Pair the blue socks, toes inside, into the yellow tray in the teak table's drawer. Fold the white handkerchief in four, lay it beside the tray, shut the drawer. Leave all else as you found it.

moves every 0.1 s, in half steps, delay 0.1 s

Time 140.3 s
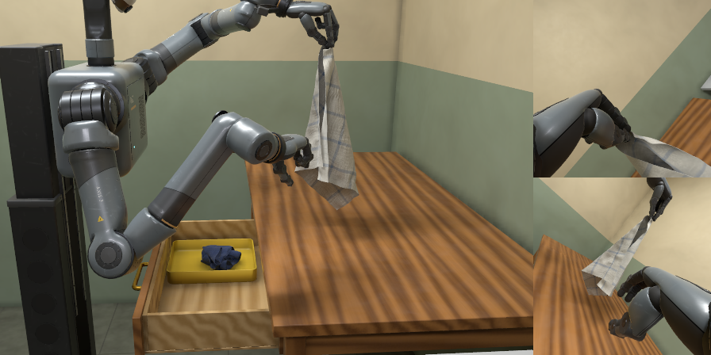C516 R517579540531584545548446569044t517517623i526577625m506577624r487540567e425608489 L540509595550587504414548519000t515463624i524452624m506453625r486457556e450504673

hold
hold
hold
hold
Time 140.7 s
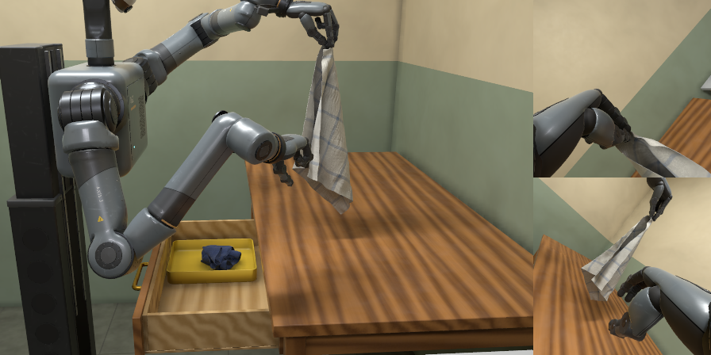C516 R517579540531584545548446569044t517517623i526577625m506577624r487540567e425608489 L540509595550587504414548519000t515463624i524452624m506453625r486457556e450504673

hold
hold
hold
hold
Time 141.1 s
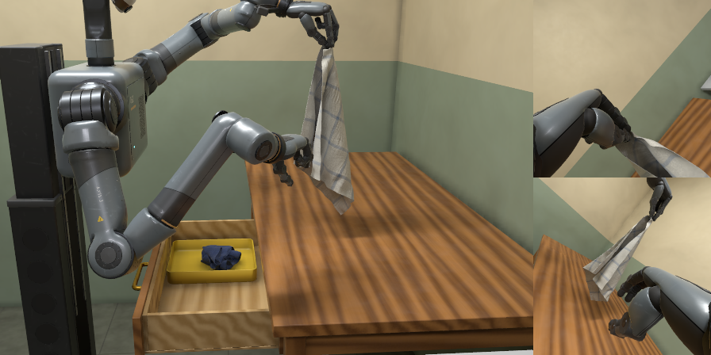C516 R517579540531584545548446569044t517517623i526577625m506577624r487540567e425608489 L540509595550587504414548519000t515463624i524452624m506453625r486457556e450504673

hold
hold
hold
hold
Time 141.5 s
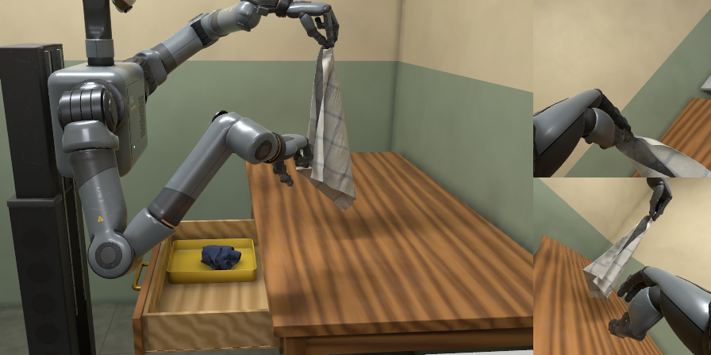C516 R517579540531584545548446569044t517517623i526577625m506577624r487540567e425608489 L540509595550587504414548519000t515463624i524452624m506453625r486457556e450504673

hold
hold
hold
hold
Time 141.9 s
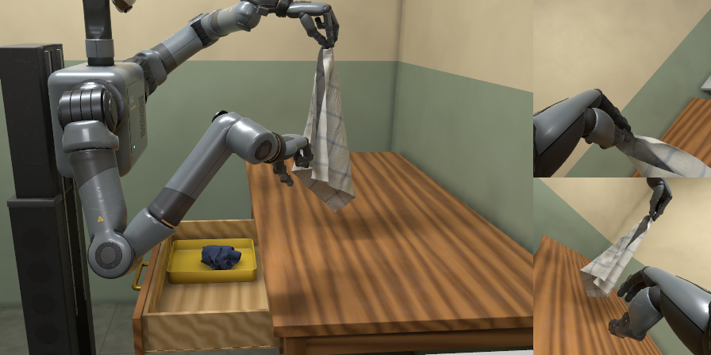C516 R517579540531584545548446569044t517517623i526577625m506577624r487540567e425608489 L540509595550587504414548519000t515463624i524452624m506453625r486457556e450504673

hold
hold
hold
hold
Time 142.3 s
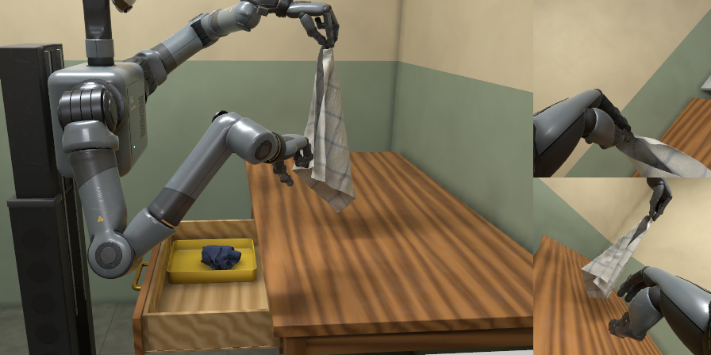C516 R517579540531584545548446569044t517517623i526577625m506577624r487540567e425608489 L540509595550587504414548519000t515463624i524452624m506453625r486457556e450504673

hold
hold
hold
hold
